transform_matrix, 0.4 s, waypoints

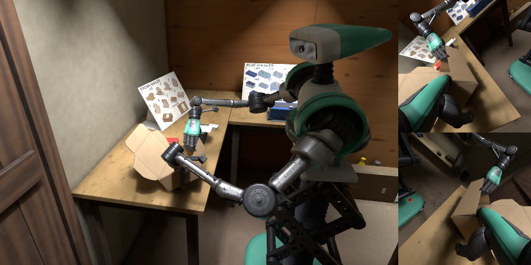R 515 -137 893, -1 0 -100, -4 100 0, 44, tips 15 18 124, 21 77 125, 4 77 125, -13 77 121, -27 77 109. L 504 133 892, 1 1 -100, -4 100 0, 44, tips 15 -18 124, 21 -77 125, 4 -77 126, -13 -77 122, -27 -78 109. Base. Camera 262 979 1572, 18 -87 -46, -98 -20 -1
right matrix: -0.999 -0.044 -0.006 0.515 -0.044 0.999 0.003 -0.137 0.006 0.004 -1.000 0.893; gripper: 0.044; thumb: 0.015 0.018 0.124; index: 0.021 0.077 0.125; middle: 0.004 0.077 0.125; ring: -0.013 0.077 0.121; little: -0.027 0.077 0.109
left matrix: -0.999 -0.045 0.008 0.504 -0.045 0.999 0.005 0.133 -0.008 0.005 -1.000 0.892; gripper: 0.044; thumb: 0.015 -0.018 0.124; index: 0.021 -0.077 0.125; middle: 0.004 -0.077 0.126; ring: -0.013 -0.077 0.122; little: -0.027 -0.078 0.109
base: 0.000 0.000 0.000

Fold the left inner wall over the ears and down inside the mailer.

right matrix: -0.999 -0.037 -0.005 0.511 -0.037 0.999 -0.003 -0.141 0.005 -0.003 -1.000 0.869; gripper: 0.027; index: 0.021 0.068 0.125; middle: 0.004 0.069 0.123; ring: -0.012 0.071 0.121
left matrix: -0.999 -0.048 0.009 0.500 -0.048 0.999 0.002 0.135 -0.009 0.002 -1.000 0.869; gripper: 0.029; thumb: 0.015 -0.019 0.125; index: 0.021 -0.071 0.125; middle: 0.004 -0.069 0.124; ring: -0.012 -0.074 0.121
